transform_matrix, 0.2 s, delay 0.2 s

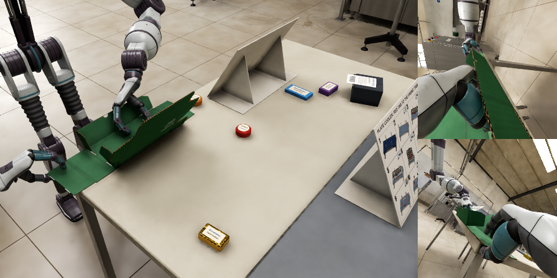R 575 -269 814, 25 75 -62, 20 59 79, 35, tips 21 30 153, 30 86 155, 5 85 155. L 592 57 824, 70 -4 -71, 2 100 -4, 82, tips 22 -7 153, 30 -109 155, 6 -109 155. Base. Camera 1503 -544 1618, -52 57 -63, 74 67 0
right matrix: -0.949 0.197 0.247 0.575 0.316 0.587 0.746 -0.269 0.002 0.785 -0.619 0.814; gripper: 0.035; thumb: 0.021 0.030 0.153; index: 0.030 0.086 0.155; middle: 0.005 0.085 0.155
left matrix: -0.715 0.016 0.699 0.592 -0.017 0.999 -0.040 0.057 -0.699 -0.041 -0.714 0.824; gripper: 0.082; thumb: 0.022 -0.007 0.153; index: 0.030 -0.109 0.155; middle: 0.006 -0.109 0.155
base: 0.000 0.000 0.000

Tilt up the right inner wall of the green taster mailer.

right matrix: -0.973 0.171 0.154 0.580 0.230 0.721 0.654 -0.248 0.000 0.672 -0.741 0.883
left matrix: -0.725 0.015 0.689 0.591 0.010 1.000 -0.011 0.058 -0.689 -0.001 -0.725 0.812; index: 0.036 -0.111 0.155
